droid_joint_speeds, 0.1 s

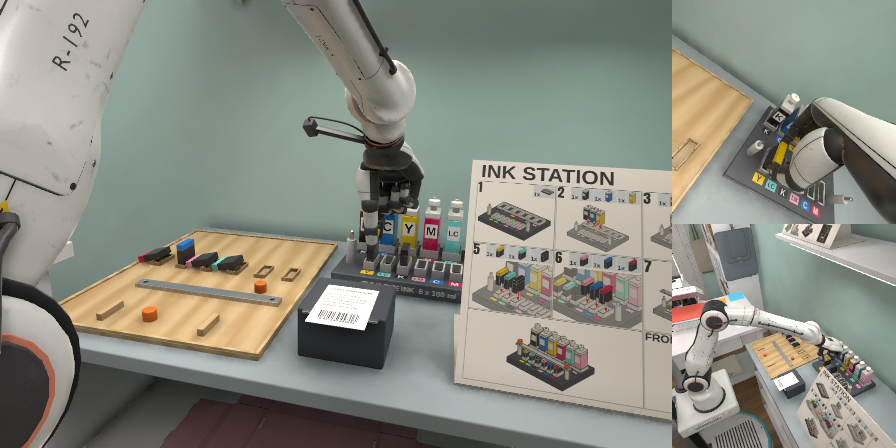R joints 16 23 96 11 30 -35, 727 -135 94, 0 0 -100, 100 -4 0, 22, tips 22 35 176, 21 94 178, 10 63 90, -15 61 81, -31 59 73. Torso joints 472. Base. Camera -72 -251 347, 93 23 -28, 24 -97 2

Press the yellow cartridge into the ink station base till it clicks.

[0.00, 0.02, 0.00, 0.02, -0.03, -0.01, 0.95, 0.000, 0.000, 0.000, 0.000, 0.000, 0.000, 0.000, 0.000, 0.000, 0.000, 0.000, 0.000, 0.000, 0.000, 0.000, 0.000, 0.000, 0.000, 0.00]
